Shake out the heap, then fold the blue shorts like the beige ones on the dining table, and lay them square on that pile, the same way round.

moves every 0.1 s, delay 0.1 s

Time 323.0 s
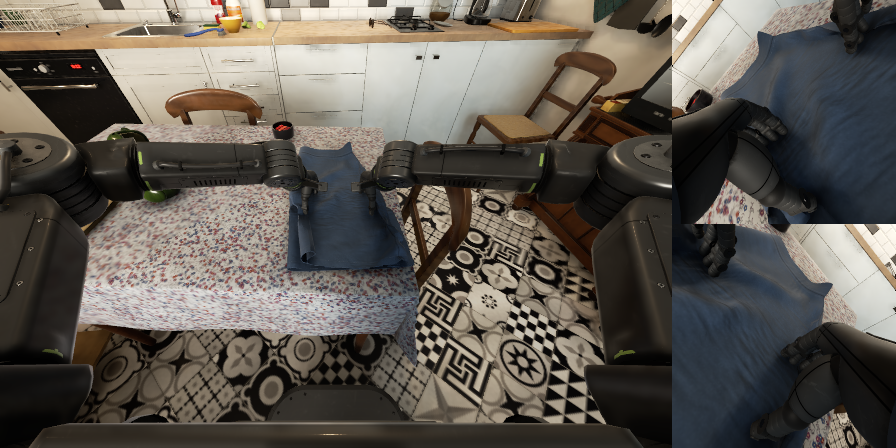C549 R520602363499600502480497598072t512496604i518581607m504579605r489580602l477580590e590543303 L483602363501600502480502402066t512501604i518423605m503422605r490420603l477424591e412543304 E500549

Rt501507500m499495500r500496500l500494501 Lt500493501i500507501m500505501r500504500l500505500
Rt501508500m499495500r500495500l501493501 Lt500492500i500506500m500505500r500504500l500505500
Rm500495501r500495500l500494500 Li500506500m500505500r500504500l500506500
Rt501507501m500495501r500495500l500495500 Lm500505500r500504500l500505500
Rt500507501m500495500r500495500l500495500 Lt501492500i500505500m500505500r500505500l500505500
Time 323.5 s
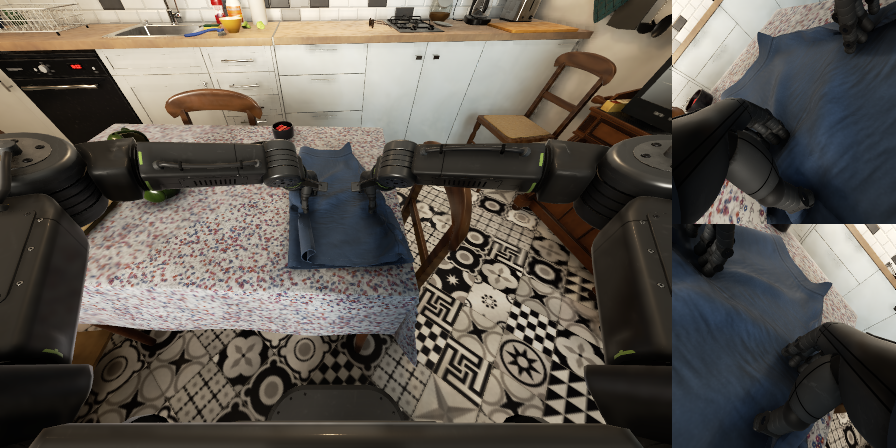C548 R520602363499600502480498598064t512502604i518582606m503575605r489573602l477571592e590543303 L483602363501600502480502402056t512498604i518431605m503428605r490427602l477432592e412543304 E500549

Rt500507501r500495500l500494500 Li500505500m500505500l500505500
Rm500495500r500495500l500495500 Lt501492501i500505500m500505500r500505500l500505500
Rt501505500m500495500r500495500l500495500 Li500505500m500505500r500505500l500505500
Rm500495500r500495500l500495500 Li500505500m500505500r500505500l500505500
R500503500t501505500m500495500r500495500l500495500 Li500505500m500505500r500506500l500505500
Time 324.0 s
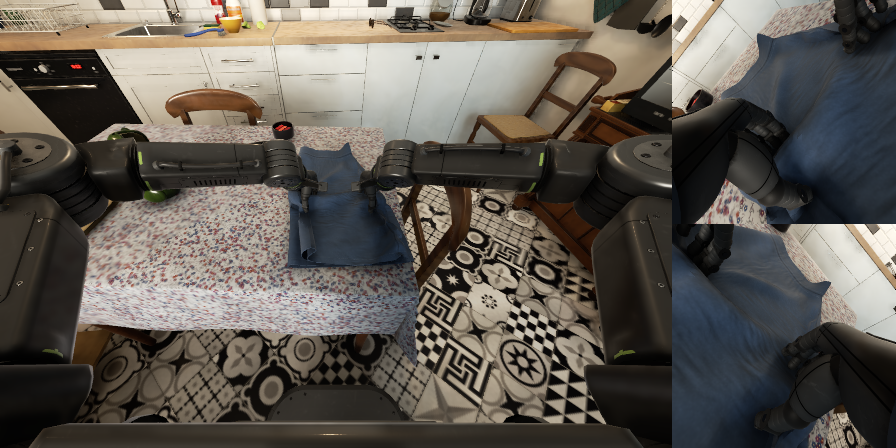C548 R520602363499600502480498598061t512503604i517583606m503572605r489567602l477563592e590543303 L483602363501600502480502402047t512495604i518437605m503433605r490434603l477440592e412543304 E500549

Rt501506500m500495500r500495500l500495500 L499503500i500505500m500505500r500506500l500505500
Rt501507500m500495500r500494500l500495500 Li500505500m500505500r500506500l500505500
Rm500495500r500494500l500495500 Li500505500m500505500r500506500l500505500
Rt500507501m500495500r500494500l500495500 L500504500t500499500i500506500m500505500r500506500l500505500
Rm500495500r500494500l500495500 Li500506500m500505500r500506500l500505500
